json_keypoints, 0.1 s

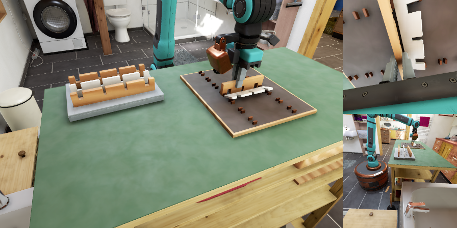R 644 291 909, 0 0 -100, 91 41 0, 11. Base. Camera 1261 112 1253, -79 -4 -62, -5 100 0
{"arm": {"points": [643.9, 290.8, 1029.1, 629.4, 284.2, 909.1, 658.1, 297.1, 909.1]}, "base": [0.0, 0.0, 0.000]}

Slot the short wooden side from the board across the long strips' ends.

{"arm": {"points": [643.7, 291.2, 1039.6, 634.7, 287.1, 919.6, 652.9, 295.3, 919.6]}}
